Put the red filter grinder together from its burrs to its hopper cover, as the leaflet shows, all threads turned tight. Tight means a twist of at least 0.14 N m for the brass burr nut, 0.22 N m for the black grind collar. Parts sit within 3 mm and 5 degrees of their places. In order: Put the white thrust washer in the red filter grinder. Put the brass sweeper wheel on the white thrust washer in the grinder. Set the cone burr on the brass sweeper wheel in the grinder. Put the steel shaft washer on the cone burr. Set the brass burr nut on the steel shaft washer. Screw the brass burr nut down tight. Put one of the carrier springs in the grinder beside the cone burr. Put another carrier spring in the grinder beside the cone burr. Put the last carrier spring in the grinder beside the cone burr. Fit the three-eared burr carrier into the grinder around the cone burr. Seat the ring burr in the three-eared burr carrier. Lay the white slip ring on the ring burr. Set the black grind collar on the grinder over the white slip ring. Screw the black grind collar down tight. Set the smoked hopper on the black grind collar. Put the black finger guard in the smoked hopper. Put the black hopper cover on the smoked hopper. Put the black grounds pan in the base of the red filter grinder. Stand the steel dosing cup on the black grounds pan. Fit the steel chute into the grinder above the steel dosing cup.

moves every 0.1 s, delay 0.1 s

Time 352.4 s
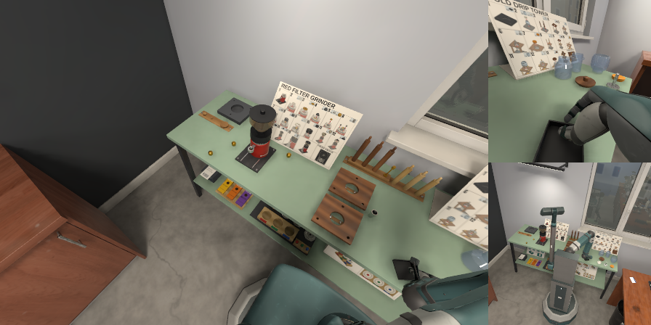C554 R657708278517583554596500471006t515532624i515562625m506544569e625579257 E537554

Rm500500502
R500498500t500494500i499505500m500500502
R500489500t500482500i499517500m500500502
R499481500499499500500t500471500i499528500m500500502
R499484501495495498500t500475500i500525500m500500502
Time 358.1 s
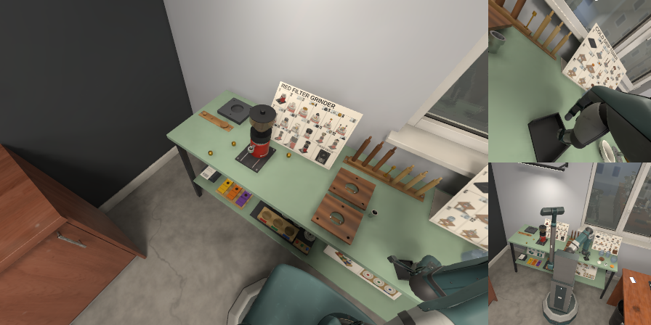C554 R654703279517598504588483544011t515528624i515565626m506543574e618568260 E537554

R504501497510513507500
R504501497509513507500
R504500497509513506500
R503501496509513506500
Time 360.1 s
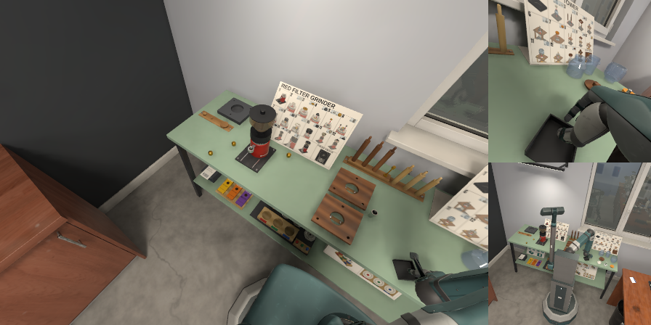C554 R657708277503594535600500492006t515531624i515560626m506544575e622572256 E537554

Rt500504500i501493500
Rt500505500i501493499
R500500500501501500500t500505500
R500500499502503500500t500503500
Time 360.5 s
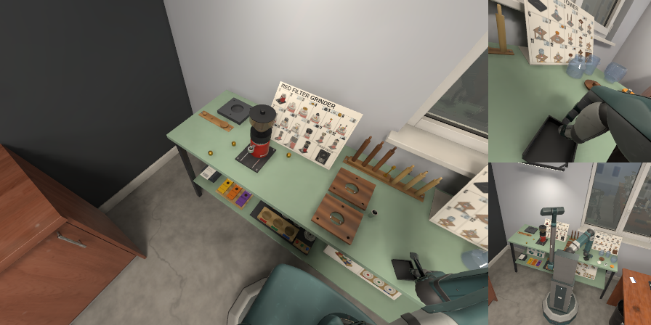C554 R657708277503594535600500492000t515536625i516553626m506544575e622572256 E537554

R499500498504505500500t500505498i501492498m500500499
R499501497506507499500t501511496i502487495m500500497
R498501496508509498500t501515494i503482493
R498501496509509498500i503484494m500500497
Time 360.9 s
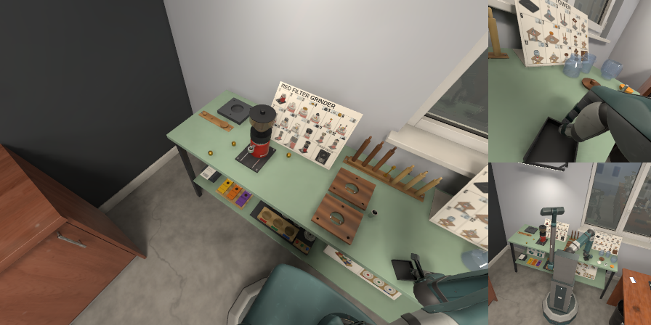C554 R657708277506591540599500485000t515537625i517551625m506544574e623573256 E537554

R498501497508508498500t502516494m500500497
R499501497507506498500m500500497
R499501498505505499500t502512496i502489496
R499500499503503499500t501504499i501496499m500500501
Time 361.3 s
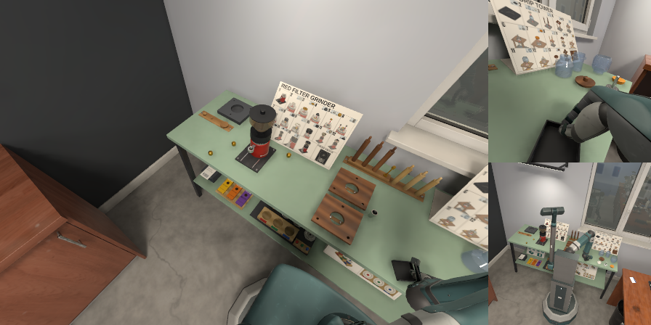C554 R657708276514586550596500473000t515537624i517549625m506544570e625577256 E537554

Rt500499500i500501500m500500502
R500500500t500497500i499503501
Rt500495500i499505501
Rt500490499i497517500m500500502
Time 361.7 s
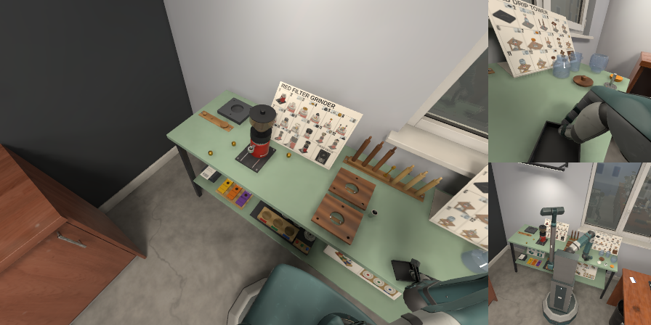C554 R657708276516584552596500471000t515535625i517550625m506544571e625578256 E537554

Ri498516500m500500503
Rt501497500i499511500
Rt501503500i500502499
Ri500498500
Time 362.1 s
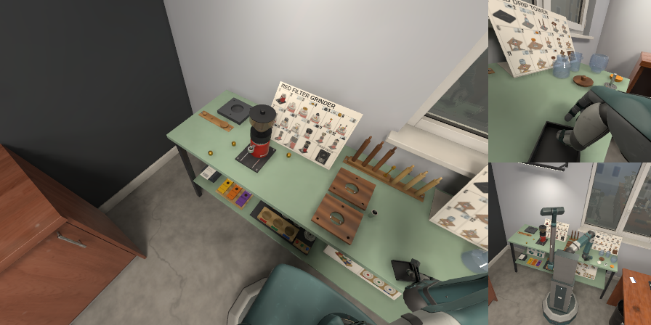C554 R657708276516584552596500471013t515526624i515565626m507544573e625578256 E537554

R500498500t500496500i500505499
R500490500t500483500i500518500
R500482500499499500500t499471500i499529500
R499484501495495498500t500476500i500524500
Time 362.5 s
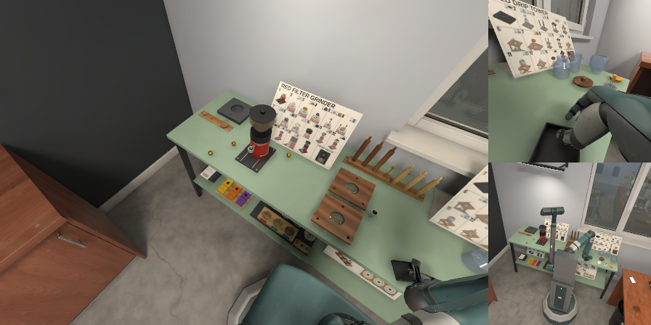C554 R657706276516584552596500471017t515524624i515570625m507544574e624576255 E537554

R498492502492492497500
R498498503490490496500
R498499503489488495500
R498499503488487494500
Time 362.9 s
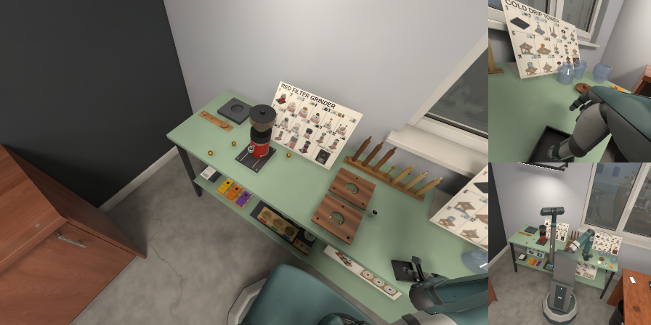C554 R656702276514588544598493482053t515501624i515593625m506544574e622571255 E537554

R497499503488487494500
R497499503489488495500
R497499503489488495500
R497500503488487494500
